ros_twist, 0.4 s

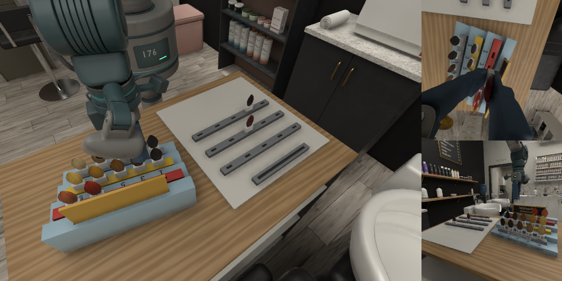R 667 -267 209, 0 1 -100, 98 -20 0, 11. Base. Camera 954 -311 551, -52 40 -76, 59 80 2

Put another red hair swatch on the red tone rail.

twist: {linear: {x: -0.031, y: -0.146, z: -0.094}, angular: {x: 0.00, y: 0.00, z: -0.12}}
gripper: {position: 0.008}
cmd_vel: {linear: {x: 0.000, y: 0.000}, angular: {z: 0.000}}
